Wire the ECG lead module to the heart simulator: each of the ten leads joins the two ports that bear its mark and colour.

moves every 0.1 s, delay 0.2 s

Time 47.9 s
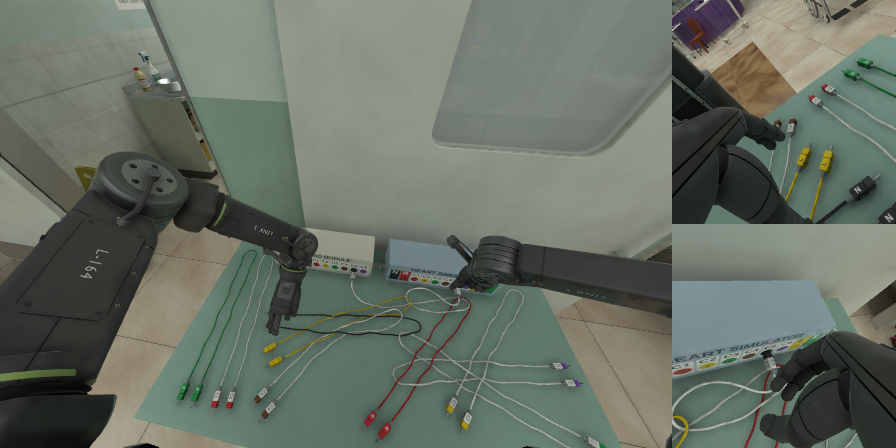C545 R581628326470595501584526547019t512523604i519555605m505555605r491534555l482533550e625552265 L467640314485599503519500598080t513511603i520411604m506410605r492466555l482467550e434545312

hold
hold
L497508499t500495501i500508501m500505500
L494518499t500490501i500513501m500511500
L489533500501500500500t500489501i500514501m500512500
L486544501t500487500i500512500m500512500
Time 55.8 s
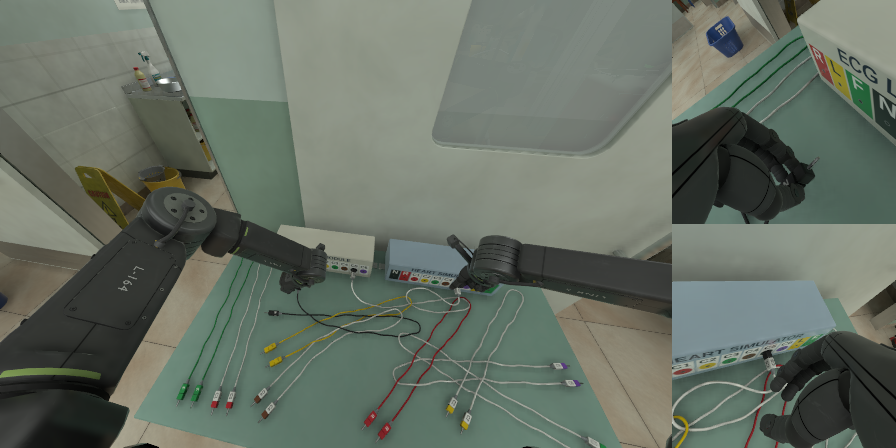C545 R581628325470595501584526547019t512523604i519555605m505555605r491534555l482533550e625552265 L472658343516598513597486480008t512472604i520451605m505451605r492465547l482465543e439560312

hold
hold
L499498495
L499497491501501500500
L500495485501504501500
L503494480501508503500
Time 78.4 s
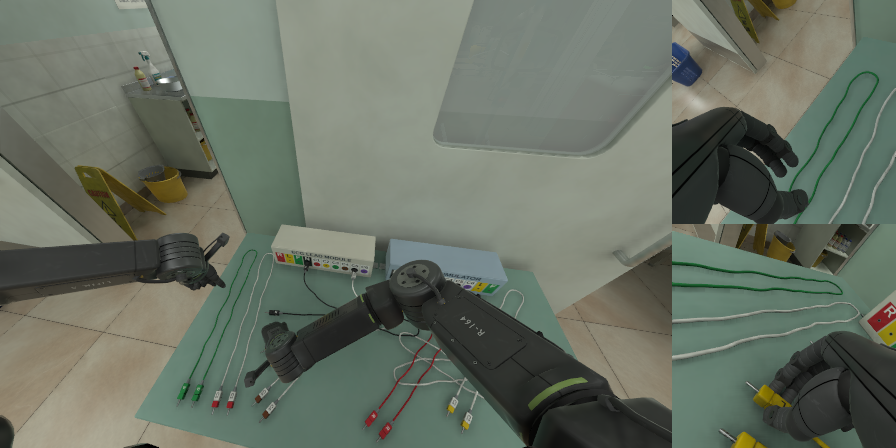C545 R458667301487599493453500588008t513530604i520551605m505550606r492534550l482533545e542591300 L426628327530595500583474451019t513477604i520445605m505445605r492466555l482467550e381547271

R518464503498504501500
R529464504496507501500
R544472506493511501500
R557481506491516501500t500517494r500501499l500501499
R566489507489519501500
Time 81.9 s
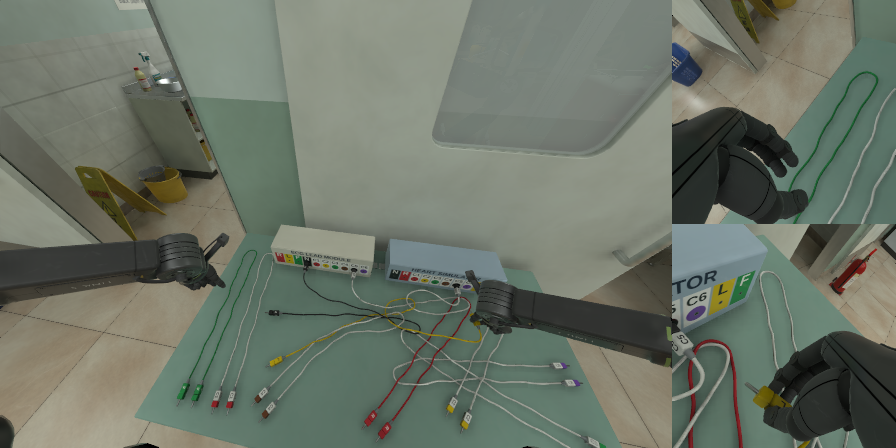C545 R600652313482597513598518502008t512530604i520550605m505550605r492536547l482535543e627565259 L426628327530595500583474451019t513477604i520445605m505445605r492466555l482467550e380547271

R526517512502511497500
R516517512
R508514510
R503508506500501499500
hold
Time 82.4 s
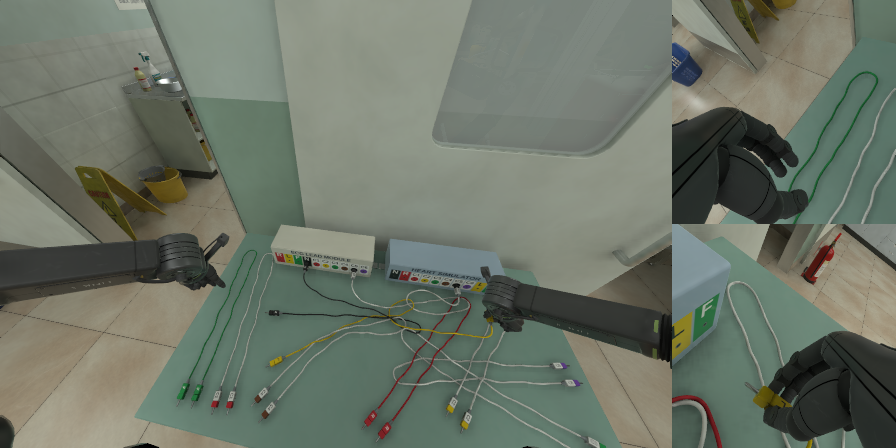C545 R613657317489598519598514485008t512530604i520550605m505550605r492536547l482535543e626566260 L426628327530595500583474451019t513477604i520445605m505445605r492466555l482467550e380547271

R500501500
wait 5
R499499499
hold
hold
R500500504
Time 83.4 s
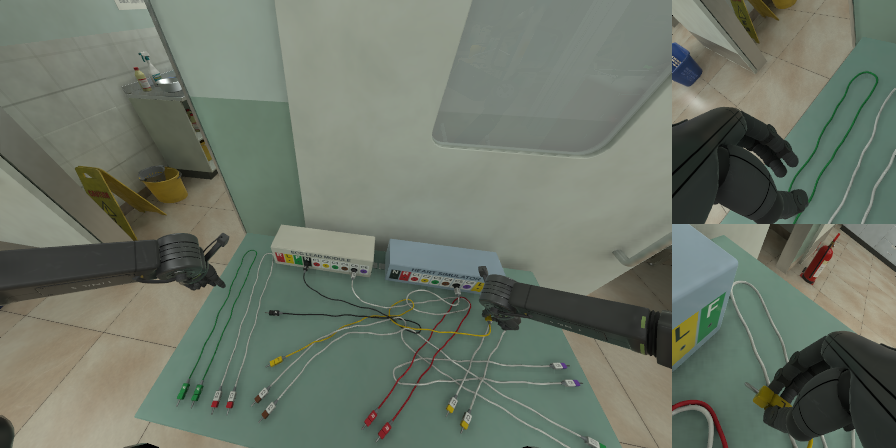C545 R613659318490598518598513484008t512530604i520550605m505550605r492536547l482535543e625568262 L426628327530595500583474451019t513477604i520445605m505445605r492466555l482467550e380547271

R501501510500499500500
R502502521500498500500
R504503529500497500500e490504520
R504503532
R504502531501498500500
R503501525
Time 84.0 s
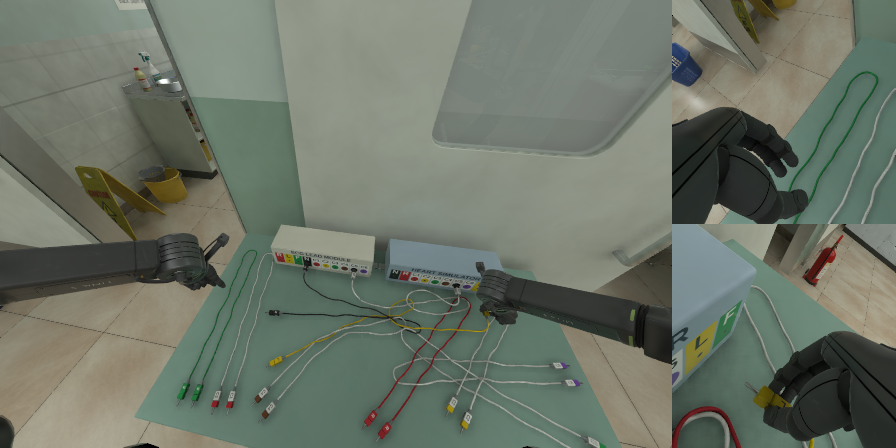C545 R613660323489598518598513485008t512530604i520550605m505550605r492536547l482535543e623569265 L426628327530595500583474451019t513477604i520445605m505445605r492466555l482467550e380547271

R503499519501499500500
R503499513
R502499508
R501499504
R500499502
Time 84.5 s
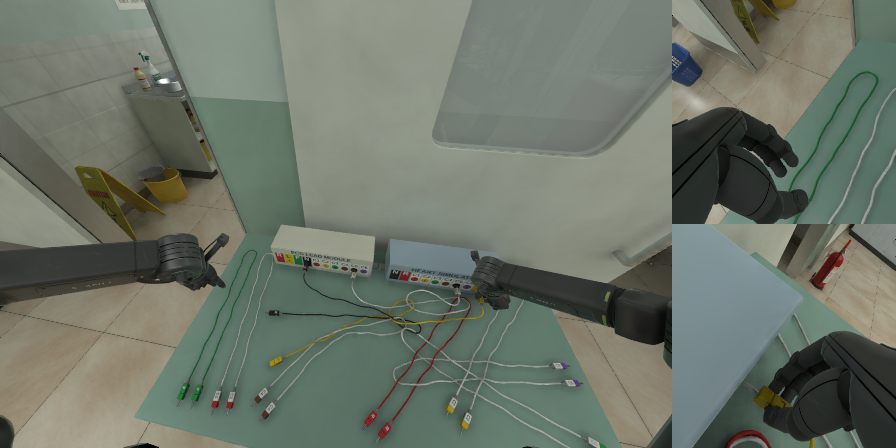C545 R615661333489598518598514487008t512530604i520550605m505550605r492536547l482535543e620570271 L426628327530595500583474451019t513477604i520445605m505445605r492466555l482467550e380547270

hold
hold
R500499501500501500500t502521491i498488495m499488494r499500500
R499499501500503500500t505535480i497481491m499481489r500500501
R499499503499505500500t507543470i496476487m498476485
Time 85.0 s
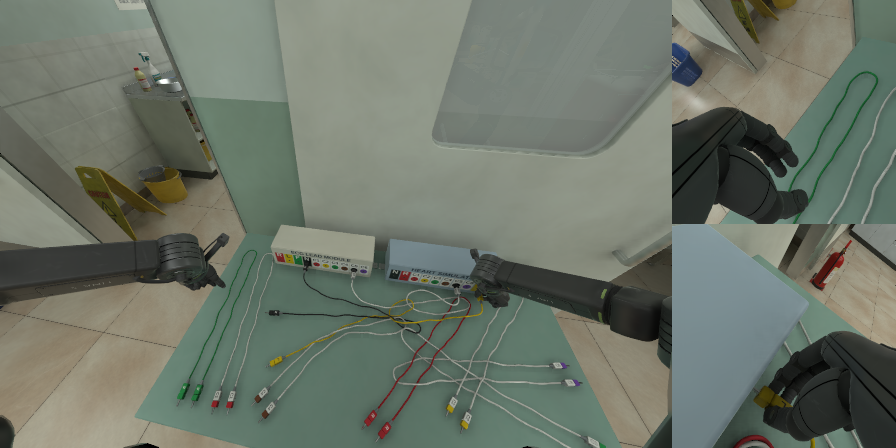C545 R615661334489598518598514487008t512530604i520550605m505550605r492536547l482535543e619571272 L426628327530595500583474451019t513477604i520445605m505445605r492466555l482467550e380547271

R499499504499506500500t508543469m499476484
R500499505499507500500
R500500506499506500500i498476487r499500499
R500500507499506500500
R500500508
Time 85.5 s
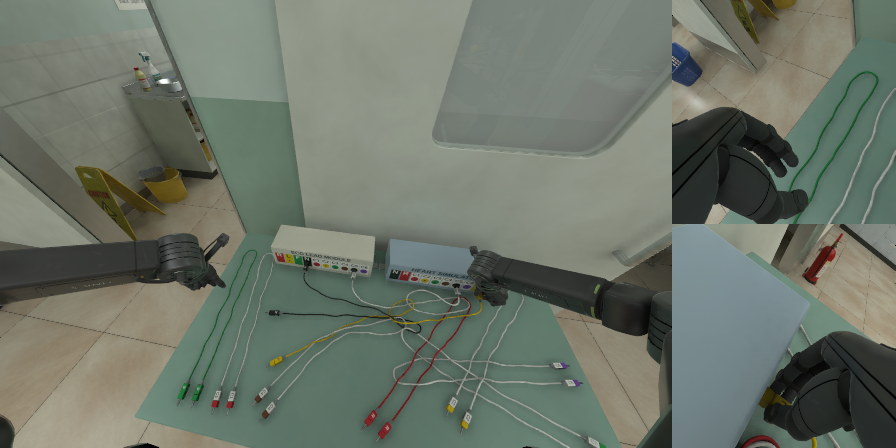C545 R615661335490598518597514481006t513531604i519550605m505549605r492536548l482535543e618571274 L426628327530595500583474451019t513477604i520445605m505445605r492466555l482467550e381547271

R500499509500503500500
R501499509
R500499509
R500500507
hold
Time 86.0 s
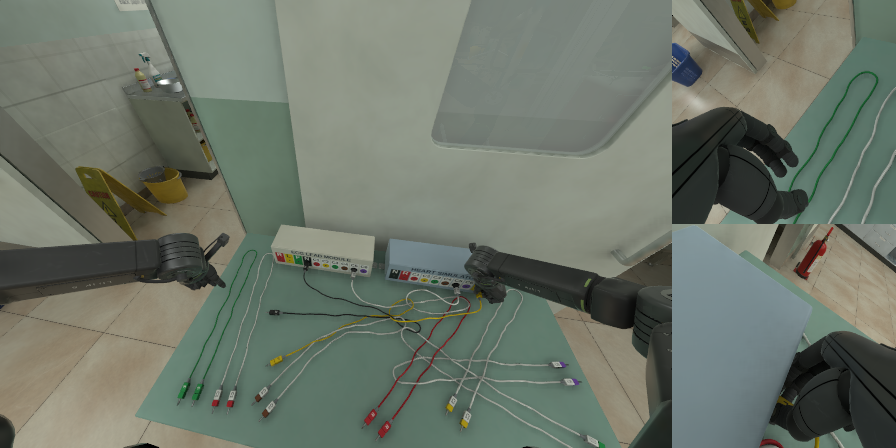C545 R615661338491598517596513476006t511531604i519550605m505550605r491536547l482535543e616572277 L426628328530595500583474451019t513477604i520445605m505445605r492466555l482467550e381547272

hold
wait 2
R499500502t508534481i498481491m499480489
R499500501t502513496i499493498m500492497
R499500499501498500500t500499500i501500500m500501500
R498500497501496500500t500499500i501501500
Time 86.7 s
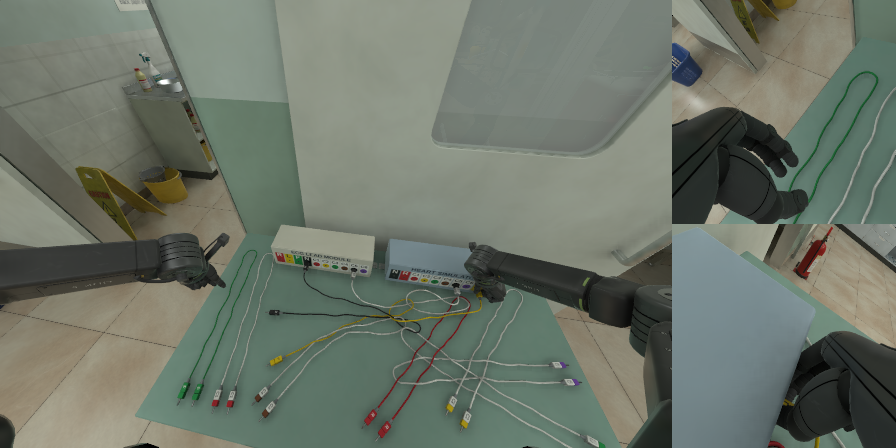C545 R616661338491598517596513475007t510531604i518550605m505550605r491536547l482535543e616572277 L426628328530595500583474451019t513477604i520445605m505445605r492466555l482467550e381547272

R498500497502494500500t501498500i501502500m500501500
R499500496502493500500t501498500i500502500m500501500
R500496496501494500500t501494500i500504500m500504500r500499501l500500501
R500492493501495500500t501494500i500505500m500504499l500499503
R499482485501496500500t502496500i501504500m500503499r500498505
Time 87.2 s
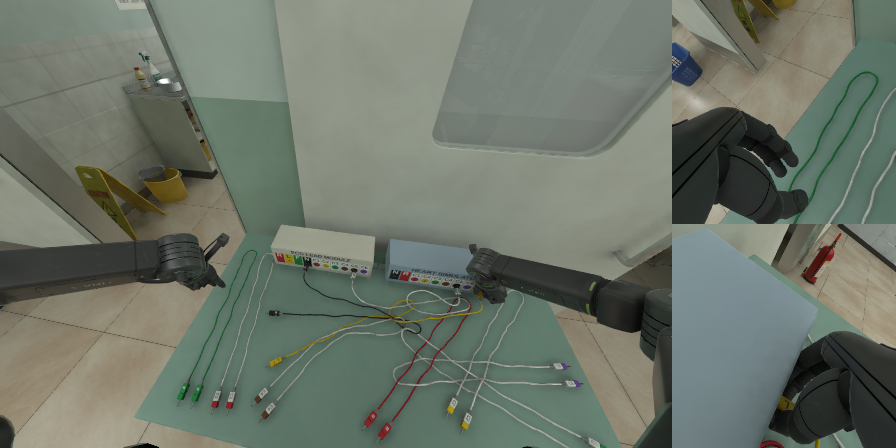C545 R615661337490598518597513481013t510528604i519554605m505554606r491536547l482535543e617572275 L426628327530595500583474451019t513477604i520445605m505445605r492466555l482467550e380547270

R497475474501496500500i501501500m500500499r500499504l501499505
R494469461i501498500
R491468453500498500500i500497500r500500502l501499503
R491473456i500498500m500499500r500500502l500500501
R492481465l500500501
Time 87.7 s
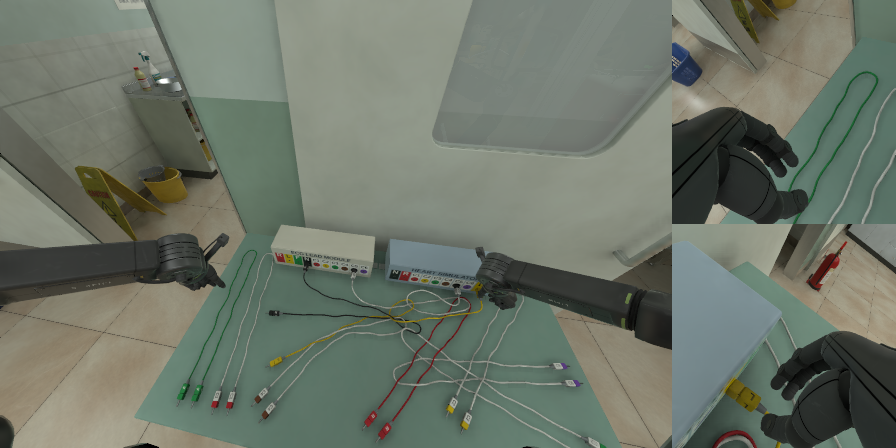C545 R614653329489598519598513487020t512523604i520557605m505556605r491534552l482533548e622567268 L426628327530595500583474451019t513477604i520445605m505445605r492466555l482467550e380547270

R495489479r500500502
hold
Rr500500502
hold
hold
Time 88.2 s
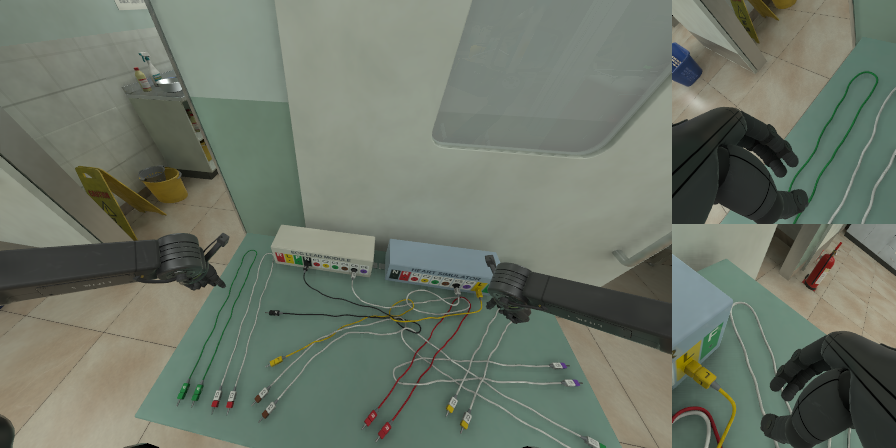C545 R612647318489598518598513487019t512523604i520555605m505555605r491534554l482533550e627563258 L426628327530595500583474451019t513477604i520445605m505445605r492466555l482467550e381547271

R497498499500498501500 L501500498500499499500
R493495500500496501500 L502501497499496498500
R486491502500491502500 L505502495498492496500
R479486504500487502500 L507504493497487494500
R471482507500482503500 L510506490497483492500
R465478508500479504500 L512507488496479490500
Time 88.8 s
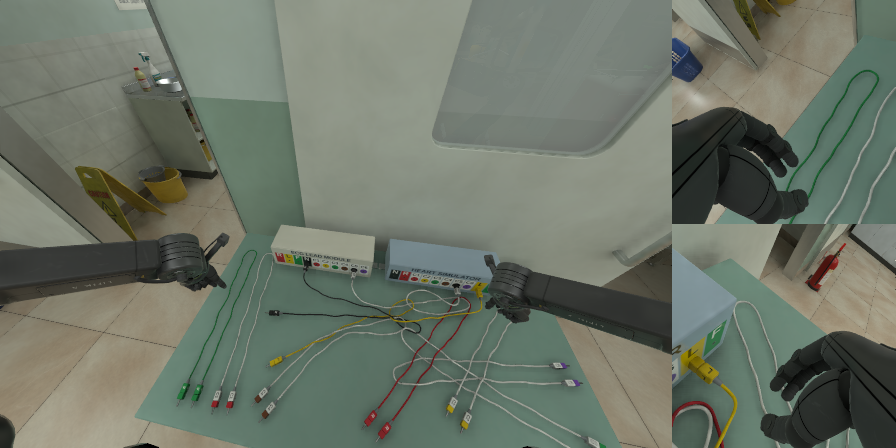C545 R610646319488598518599514491019t512523604i520555605m505555605r491534555l482533550e627562258 L427628327532595501584472454019t513477604i520445605m505445605r492466555l482467550e381548271

R461476509499477505500 L514507488496477490500
R459475509499476505500 L514507488495477490500
R459474509499475505500 L515508487495477491500
R459475509498475505500e498492510 L515508487494476492500
R463477508498477505500 L515508487494476492500
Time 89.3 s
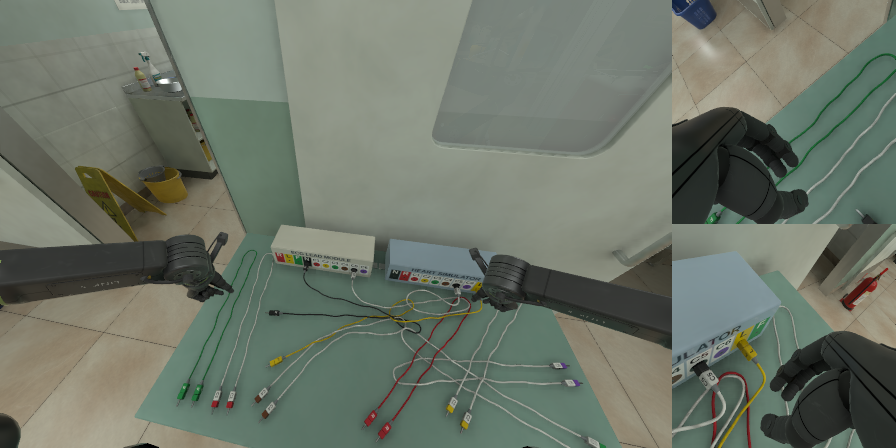C545 R597638322479597512597519517019t512523604i520555605m505555605r491534555l482533550e627561258 L431631323542591506589460479019t513477604i520445605m505445605r492466555l482467550e382549273

R467479508498480504500 L515507487493475493500
R475484506499485503500 L515507487493475493500
R482489503499489502500 L516507487493475494500
R490493501 L516508487493475495500e507503512
R495496500500497501500 L516508487492475496500
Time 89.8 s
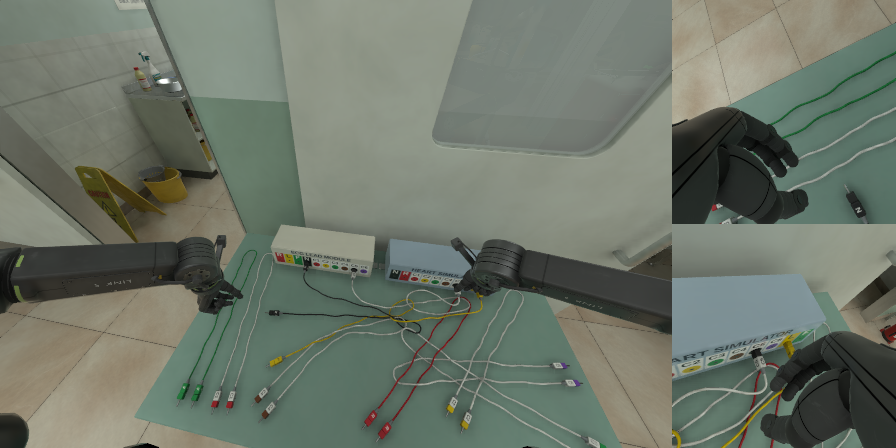C545 R583630325471596503587525543019t512523604i520555605m505555605r491534555l482533550e626559262 L438633319548587513586451511019t513477604i520445605m505445605r492466555l482467550e383551276

L516508487492475496500
L516507487491475497500
L517507487491476498500
L517507487491476499500
L517507487491476500500
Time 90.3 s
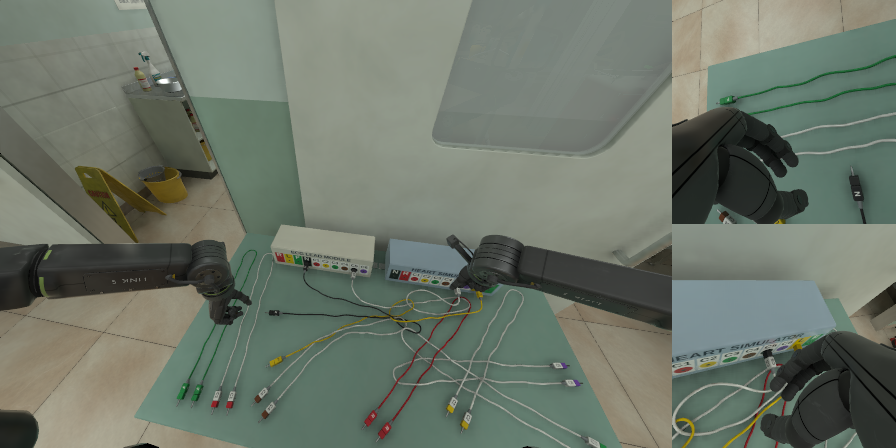C545 R581628325470595501584526548019t512523604i520555605m505555605r491534555l482533550e626558263 L444637315547586521574449544019t513477604i520445605m505445605r492466555l482467550e386553280

L516507488491476500500
L516507488491476501500
L516507488490476502500
L516506488490476503500e513504515
L516506488490476504500
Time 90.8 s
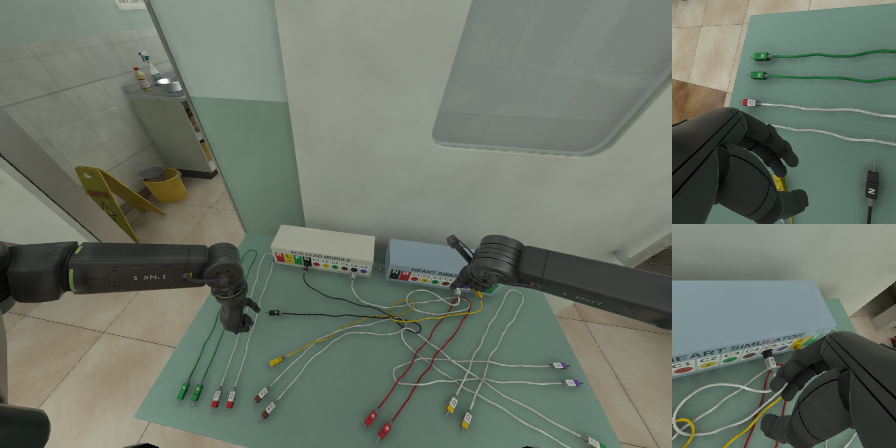C545 R581628325470595501584526548019t512523604i520555605m505555605r491534555l482533550e626558263 L450640310540588524555456571019t513477604i520445605m505445605r492466555l482467550e390556285

L517506488490476504500
L517507489490476505500
L517507489490476505500
L516507489490477506500
L516506489490477507500
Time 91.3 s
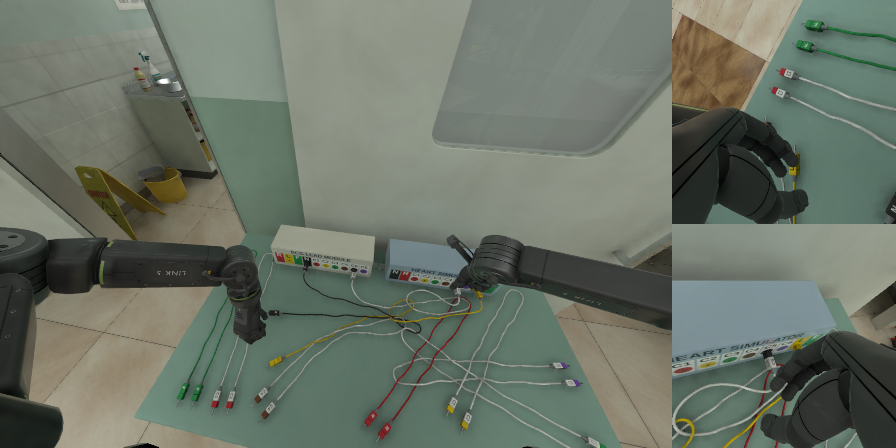C545 R581628325470595501584526548019t512523604i520555605m505555605r491534555l482533550e626558263 L456642306528593523530469590019t513477604i520445605m505445605r492466555l482467550e395558290

L516506489490477508500
L516506490490477508500
L516507490490477509500
L516507490490477509500
L516506490490478510500
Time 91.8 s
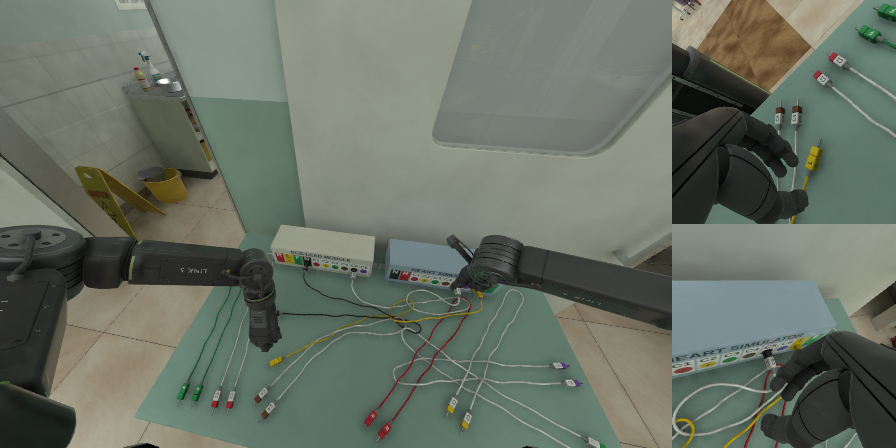C545 R581628325470595501584526548019t512523604i520555605m505555605r491534555l482533550e626558262 L462645302512598517503483599019t513477604i520445605m505445605r492466555l482467550e400562295

L515506490490478510500
L514506491490479510500
L512510491491480509500
L510513491492482509500
L506518492494485507500
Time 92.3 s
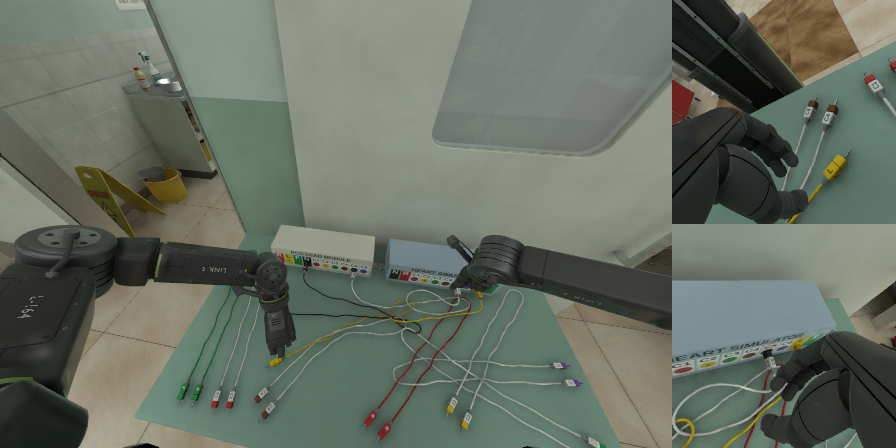C545 R581628325470595501584526548019t512523604i520555605m505555605r491534555l482533550e626558262 L467648298495600504475495597019t513477604i520445605m505445605r492466555l482467550e406566299

L501521493496489505500
L498520494
L497517495499497501500
L497511497
hold
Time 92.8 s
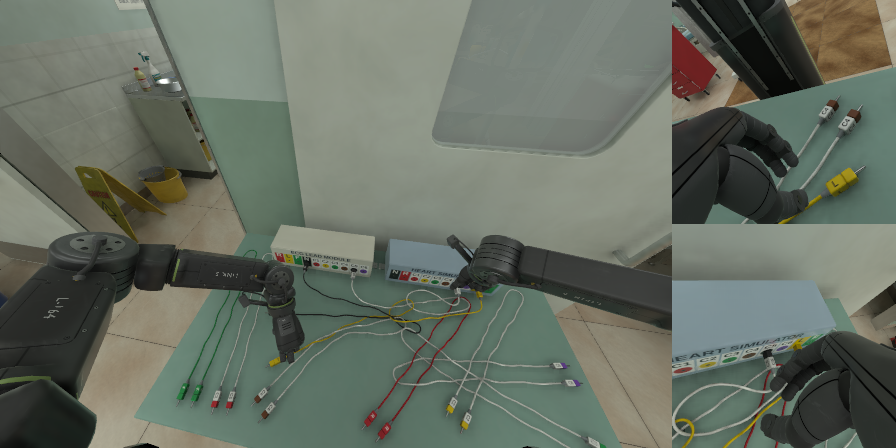C545 R581628325470595501584526548019t512523604i520555605m505555605r491534555l482533550e626558262 L469655295486599494457499590019t513477604i520445605m505445605r492466555l482467550e410571299

hold
hold
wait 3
L498500499
hold
hold
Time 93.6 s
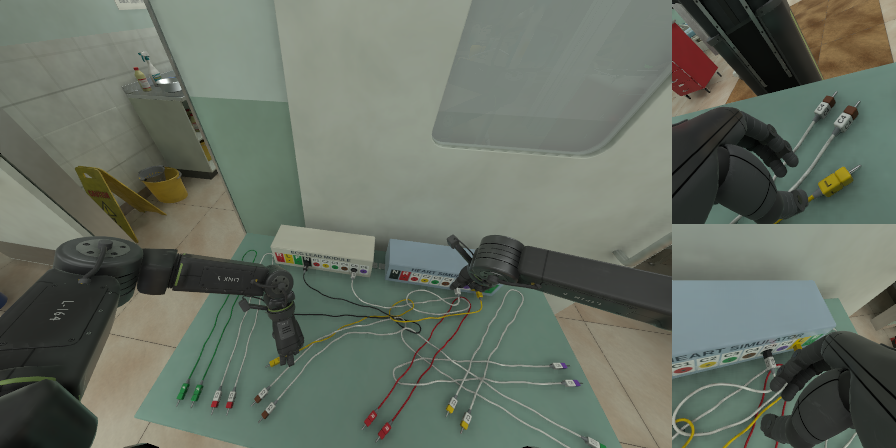C545 R581628325470595501584526548019t512523604i520555605m505555605r491534555l482533550e626558262 L469657295486599494456500590019t513477604i520445605m505445605r492466555l482467550e410573299

hold
hold
L496502498
L492506496
L486513494
L483519492e496506495
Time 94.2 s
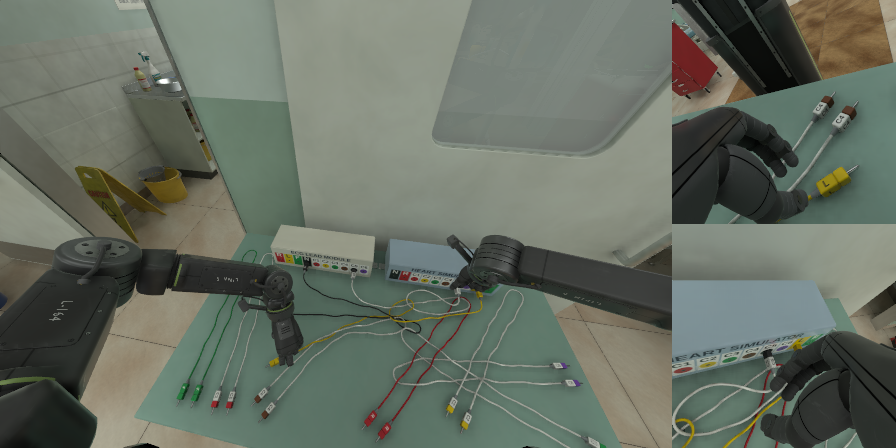C545 R581628325470595501584526548019t512523604i520555605m505555605r491534555l482533550e626558262 L468658294486599494456500590019t513477604i520445605m505445605r492466555l482467550e410573299

L484522493499500500500
L488522495
L494518497
L497512498
L499507498
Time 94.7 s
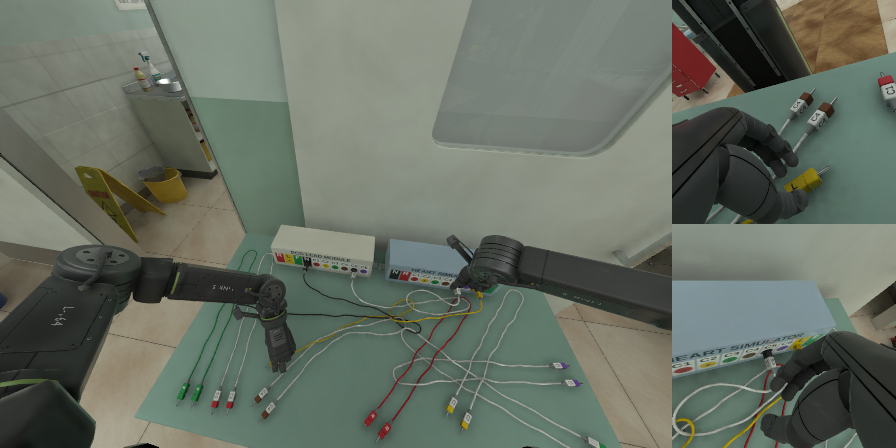C545 R581628325470595501584526548019t512523604i520555605m505555605r491534555l482533550e626558263 L463665293486599493457501590019t513477604i520445605m505445605r492466555l482467550e409575297

hold
hold
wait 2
Lt500496500i500504500m500505500
hold
Lt500496500i500504500m500505500
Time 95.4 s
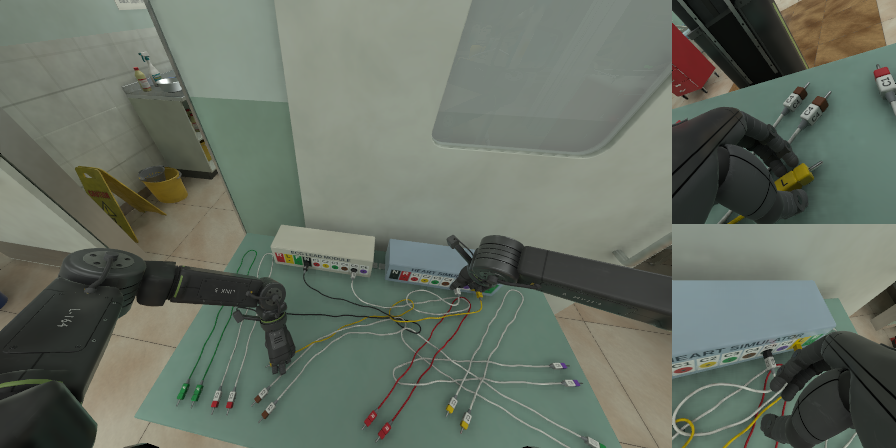C545 R581628325470595501584526548019t512523604i520555605m505555605r491534555l482533550e626558262 L462668292486599493457500590019t513477604i520445605m505445605r492466555l482467550e409577297

Lt500496500i500505500m500505500
Lt500496500m500505500
Lt500501500i500505500m500500499
Lt500493498i499502499m500503498
Lt501486495i498504498m500505497r500500498l500500498
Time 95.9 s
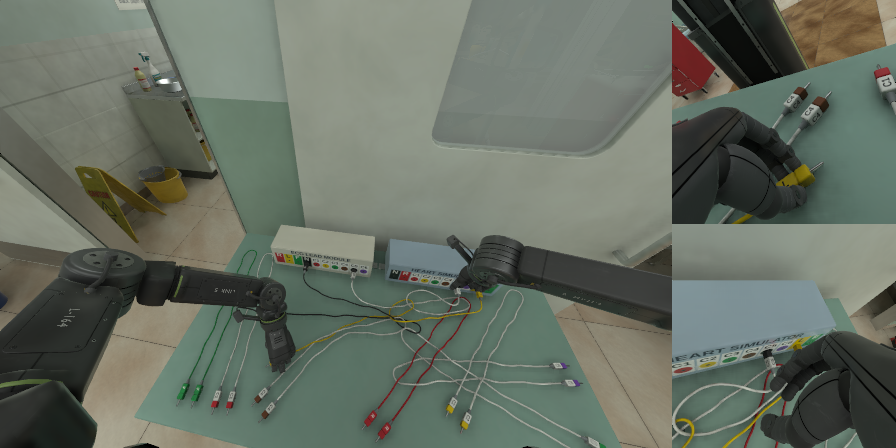C545 R581628325470595501584526548019t512523604i520555605m505555605r491534555l482533550e626558263 L462668292486599493457501590010t513474605i521450606m505451606r492466555l482467550e409577297

Lt502480493i498506497m499508497
Lm499508496r500500497l501500498
Lt502483494i499508497m499509496l501500498
Lr500500498
Lr500500498l500500498
